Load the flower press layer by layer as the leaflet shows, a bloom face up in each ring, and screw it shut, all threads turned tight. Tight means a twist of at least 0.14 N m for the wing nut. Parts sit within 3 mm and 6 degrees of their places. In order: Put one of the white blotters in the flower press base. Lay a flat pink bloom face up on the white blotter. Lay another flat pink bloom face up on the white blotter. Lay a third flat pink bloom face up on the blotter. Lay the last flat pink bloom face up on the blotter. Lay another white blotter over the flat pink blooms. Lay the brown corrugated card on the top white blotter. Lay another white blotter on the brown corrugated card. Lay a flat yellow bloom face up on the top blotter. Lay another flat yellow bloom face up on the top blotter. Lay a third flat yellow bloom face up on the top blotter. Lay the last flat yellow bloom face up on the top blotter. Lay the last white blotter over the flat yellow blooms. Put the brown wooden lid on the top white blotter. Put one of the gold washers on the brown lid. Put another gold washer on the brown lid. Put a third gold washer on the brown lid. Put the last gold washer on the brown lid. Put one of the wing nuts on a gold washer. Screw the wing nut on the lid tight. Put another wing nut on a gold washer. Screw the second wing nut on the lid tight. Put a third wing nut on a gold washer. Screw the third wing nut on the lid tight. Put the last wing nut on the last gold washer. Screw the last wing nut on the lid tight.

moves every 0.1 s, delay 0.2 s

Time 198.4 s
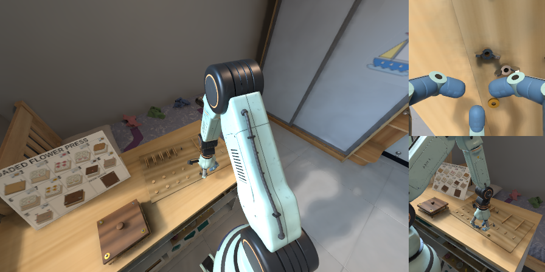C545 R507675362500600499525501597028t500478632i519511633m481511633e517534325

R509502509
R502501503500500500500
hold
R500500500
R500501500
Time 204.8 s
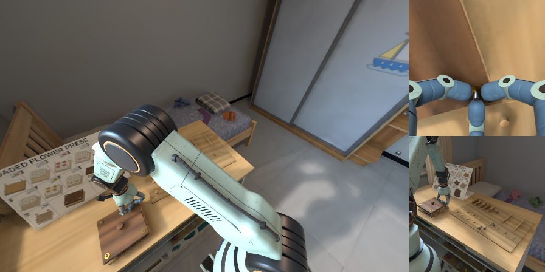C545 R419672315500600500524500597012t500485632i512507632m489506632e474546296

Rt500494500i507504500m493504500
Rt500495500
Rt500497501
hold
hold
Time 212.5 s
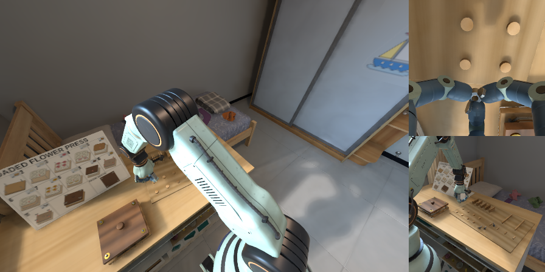C545 R430666340500600500512500401009t500486631i510506631m490505631e484544309

R479496455500476500500
R484498466500482500500
R488498476499488500500
R494499488499494500500i492491493
hold
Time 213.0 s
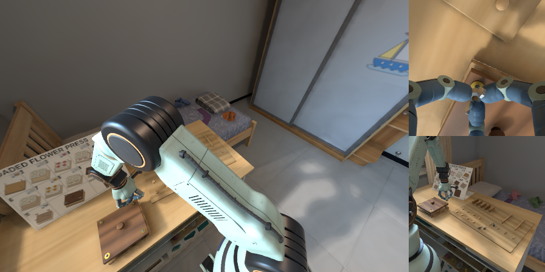C545 R419664316500600501554501416009t500486631i510506631m490505631e478541296

hold
hold
hold
R501507500
R502513501
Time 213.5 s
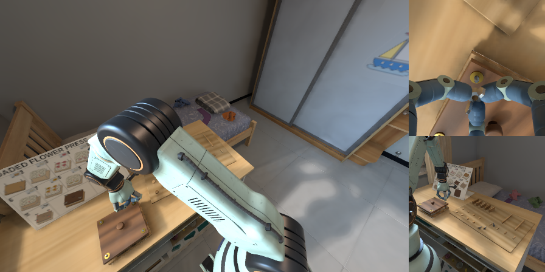C545 R418664314500600500557500418009t500485631i510506631m491505631e477541295

R501513501
R500510500
R500508500
R501506500
R500504500
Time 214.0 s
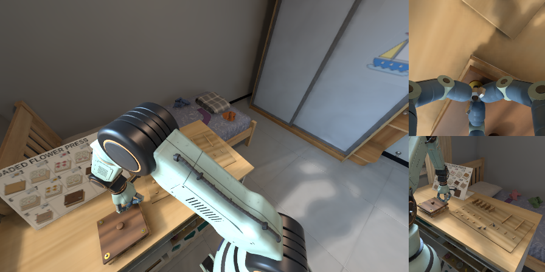C545 R419670315500600500556500417009t500485631i510506631m491505631e475544296

hold
Ri492492493m507494495
hold
R500501500500504500500t500509494i490491491m508493493
R500501500500523500500t500511493i489490489m510492492
R499501500500543500500i488490489
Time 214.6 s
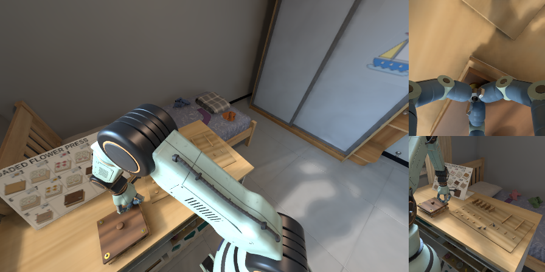C545 R419671315500600500556500417009t500485631i510505631m490506631e474545296

R498501500500552500500
R498500501500555500500
R499500501500555500500
R499501501501554500500
R499501501501555499500
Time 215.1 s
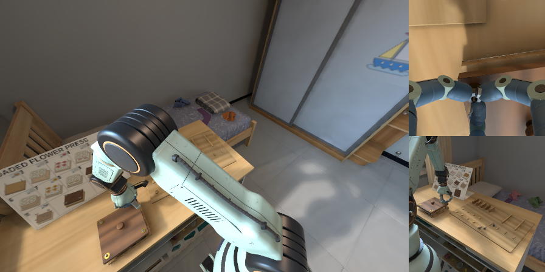C545 R418671314500600500484500401008t500486631i510504631m491506631e474545296

R499501502500554499500
R499501502500553500500i487492490m510490492
R500501502500555500500
R500501502500555500500
R500501502500554500500
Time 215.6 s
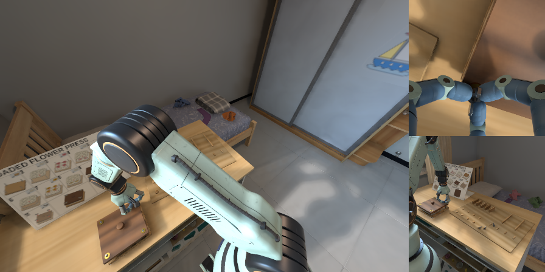C545 R418671315500600500407500462008t500486631i510504631m491506631e474546296

R501501502500553500500
R501501501500553500500
R501501501500555499500i487493489m509489491
R501501501500554499500
R501501501500554500500
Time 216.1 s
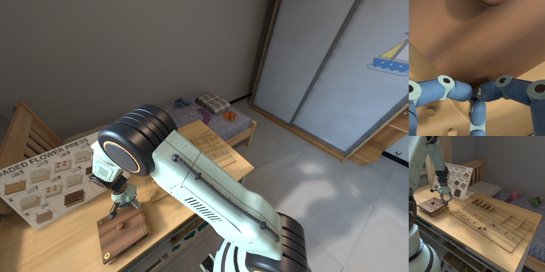C545 R418671315500600500421499561008t500486631i510504631m491506631e474545296

R502501501500554500500
R502501500500553500500
R501501500500554500500
R501501500500553500500
R501501499501555500500
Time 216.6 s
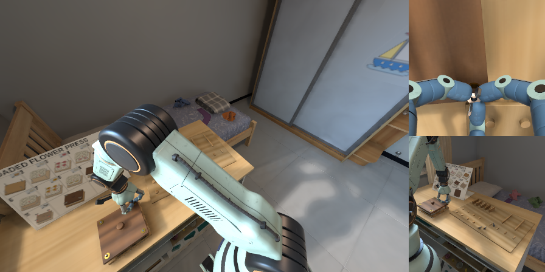C545 R418671316500600500512500599008t500486631i510504631m491506631e475545297

R501501499501554500500
R500501499500554500500t500511492i487494490m509489491
R500501499500554500500
R500501499500550500500t500508495i490495493m508493494
R500500499500532500500t500503498i497498498m503497498
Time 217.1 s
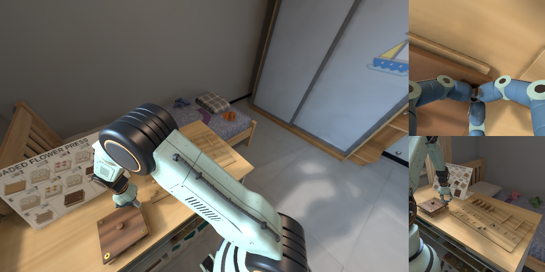C545 R419671315500600500592500540008t500486631i510504631m490506631e475545297

R499500499500512500500t500499500i501500500m499500500
R499500500500503500500t500497500i503501500m497501500
R499499500500498500500t500499500i501500500m499500500
R498494500500477500500t500498500i502501500m498500500
R497488500500454500500t500491501i509506501m490505501
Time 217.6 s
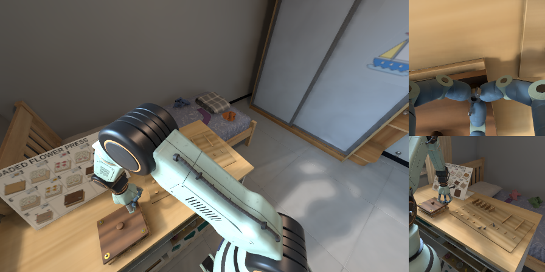C545 R419671315500600500600500491012t500483632i511505631m490507631e475545296

R498487500500444500500t500487500i516510500m482509500
R499489500500441500500t500497501i509505500m493503501
R500494500500442500500t500493502i513507503m489506504
R500498500499442500500t500490508i516509514m485509514
R500500500499443500500t500483513i514508513m485509513
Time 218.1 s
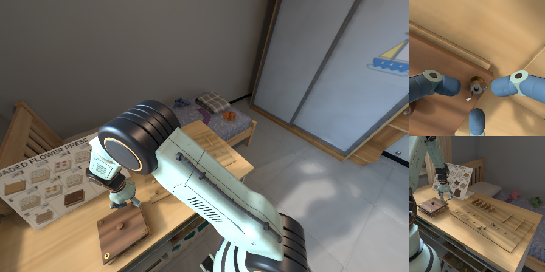C545 R418666315500600500576500565038t500473632i524513632m477514632e476543295

R500500500499443500500
R500500500499442500500
R500500500500447500500t500497502i500500501
R500500500500467500500t500499500
R500500500500488500500t500499500
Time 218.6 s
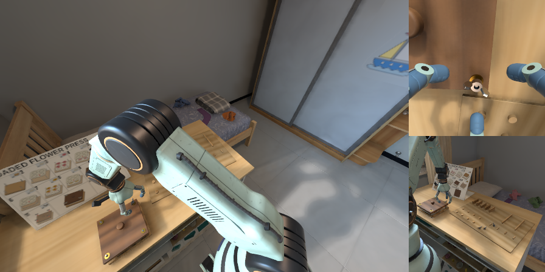C545 R418665315500600500475500597073t500457647i540523646m461523646e477542295

hold
Rt500499500
R501500502
R502500513
R502500523
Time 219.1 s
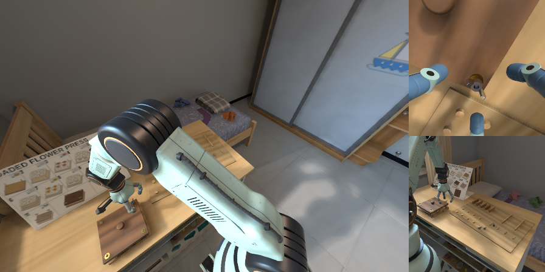C545 R418665315500600500448500585074t500455647i539522647m461523646e477542295

R498500519
R492500509
R489501498500500500500
R488501493
R487500494
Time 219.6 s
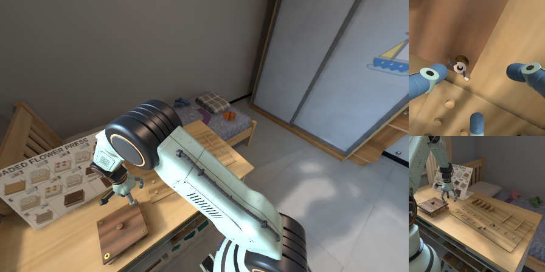C545 R417665322500600500448500586074t500455647i539522647m461523646e476545299

R486500498
R486500504
R487500509
R492501513t500503499
R498501515
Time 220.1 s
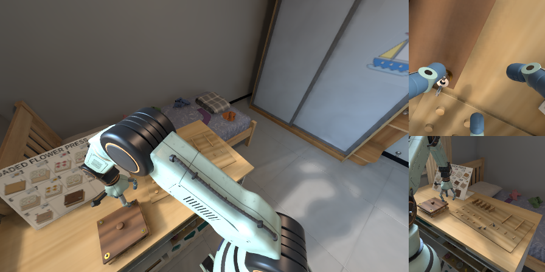C545 R410665322500600500448500585076t500453647i539522647m461523646e473548298

R504500515t500505499
R509500512t500505500
R514500507t500505500
R516500502
R514500496
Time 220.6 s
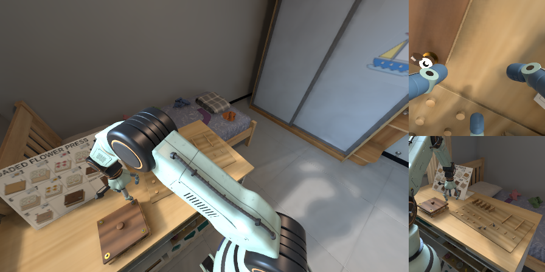C545 R411666329500600500449500586073t500456646i539522647m461523646e473550301

R512501491t500498500
R507501487t500495501
R503500485t500494501
R497500485t500493501
R491500487t500493501
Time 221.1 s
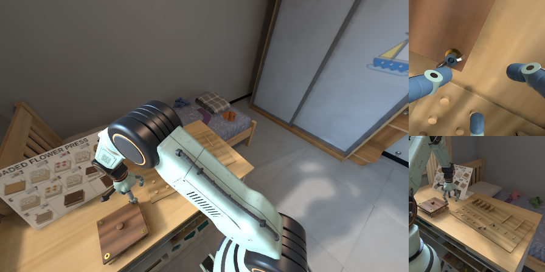C545 R417666325500600500448500586071t500460646i539522647m461523646e476546300

R487500492
R485500498t500496500
R485501504t500499500
R487501509t500501500
R492500513t500503500
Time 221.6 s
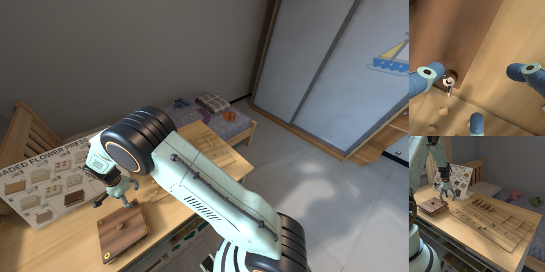C545 R411666321500600500448500585077t500451647i539522647m461523646e474547298

R498500515t500504500
R504500514t500506499
R508500512t500507499
R513501509t500507499
R516501504t500505500
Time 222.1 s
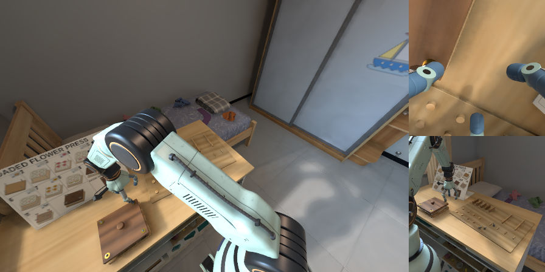C545 R409666327500600500449500586077t500452647i539522647m461523646e473551301

R516500497
R513500491t500499500
R508500487t500496501
R503500485t500494501
R497501485t500493501
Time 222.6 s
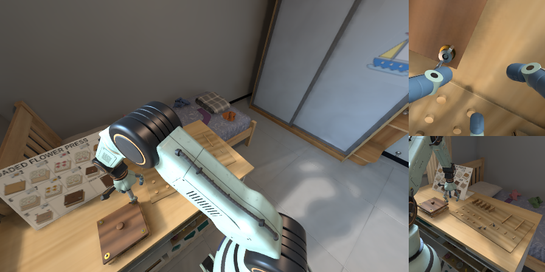C545 R416666327500600500448500586070t500461646i539522647m461523646e476547301

R492501487t500493501
R488500492t500494500
R485500497t500496500
R485500503
R487500508t500501500
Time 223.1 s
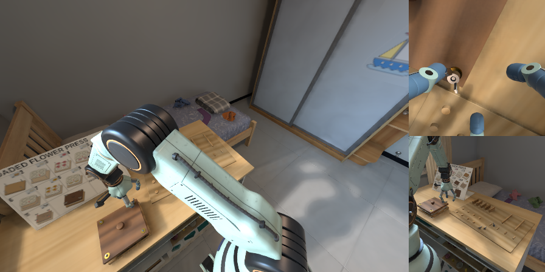C545 R413666321500600500448500585076t500452647i539522647m461523646e474546298

R492501512t500503500
R496500515t500504500
R502500515t500505500
R508501513t500507499
R513500509
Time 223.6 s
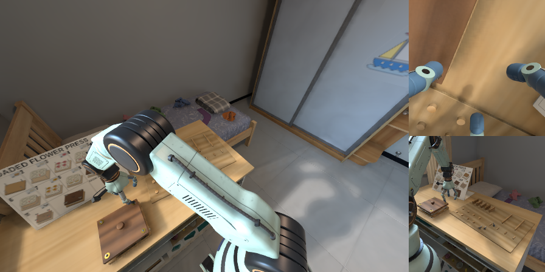C545 R409666327500600500448500586078t500450647i539522647m461523646e472551301

R516500504t500505499
R516500497t500502500
R513500491
R508501487t500497501
R504501485t500495501
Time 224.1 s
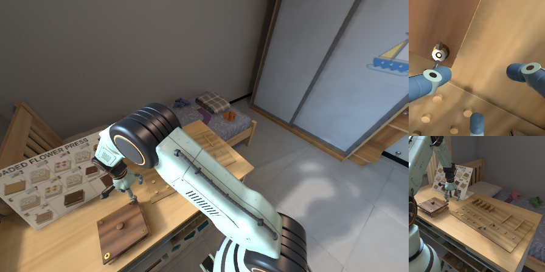C545 R415666328500600500448500586071t500460646i539522647m461523646e475548301

R498501486t500493501
R494500486t500492501
R498500487t500494501
R503500486t500502496i495497495m506496493
R507500487t500501500i490494488m512493487
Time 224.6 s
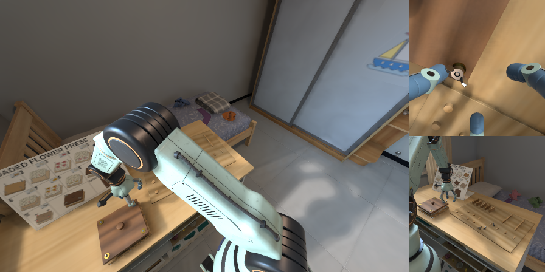C545 R416666321500600500448500586075t500455647i539522647m461523646e475546298

R508499488t500499501i489494487m511494488
R505500492i490495491m509495493
Rt500506497i500500501m500500501
Rt500514495i496498502m504497500
Rt500506495i497498499m503498499
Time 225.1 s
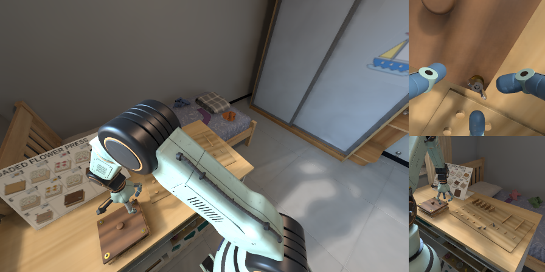C545 R418666315500600500448500586054t500455646i526515634m475515634e476543295

Rt500506493i499499497m501500498
Rt500509491i499499498m501500499
Rt500508495i494496497m505497497
Rt500506498i487493493m512493493
Rt500496501i500501500m499500500
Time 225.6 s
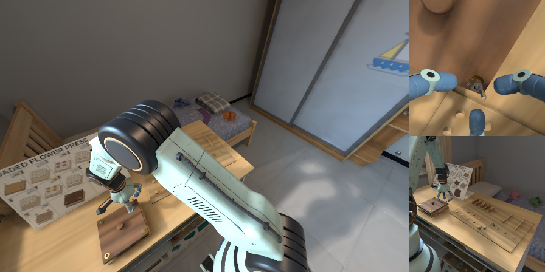C545 R418666315500600500448500586041t500470636i524514633m477514633e476543295

Rt500501497i504503502
R500500500500499500500t500502497
R501504500500494500500
R501509500500488500500
R501512500500485500500
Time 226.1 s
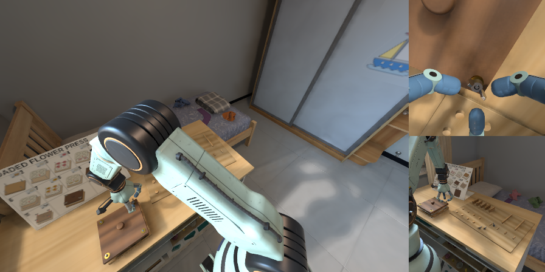C545 R418666315500600500447500585036t500473633i522513632m477513632e476543295

R500511500500486500500t500506500i496497500m504498500
R500506500
Ri496497500m504498500
Rt500503500i496498500m504498500
R500500500500501500500i496498500m504498500
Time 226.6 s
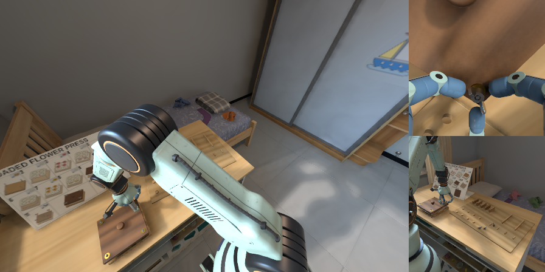C545 R419671315500600500431500572028t500479632i519511632m480511632e475545296

Rt500503500i496498500m504498500
R500500500500501500500t500503500i496498500m504498500
Rt500504500i496498500m504498500
R500500500500501500500t500504500i496497500m504498500
R500500500500502500500t500504500i500499500m504497500
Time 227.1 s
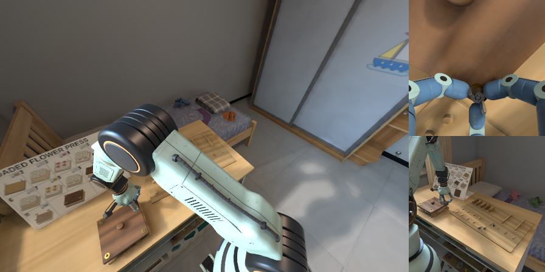C545 R419671315500600500432500573016t500483633i513508633m486508632e474545296

R500500500500505500500t500504500m500499500
R500500500500522500500t500505500m499501500
R500500500500540500500t500505500
R499500500500547500500t500506499i499500499
R499501500501548500500t500504499
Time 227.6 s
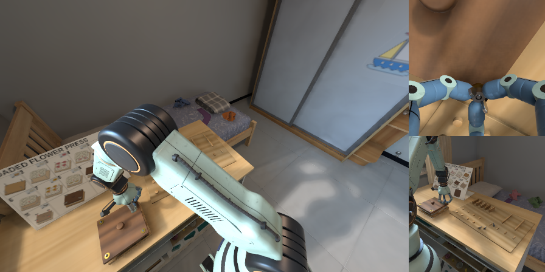C545 R419671315500600500452500588013t500487634i514508633m487507633e474545296

R499501501501550500500t500505496i493496496m506496496
R499500501500548500500t500509492i487492491m512493491
R499500501500540500500t500513490i483490487m515491488
R498500502500532500500m511494491
R498500502500529500500m510494492
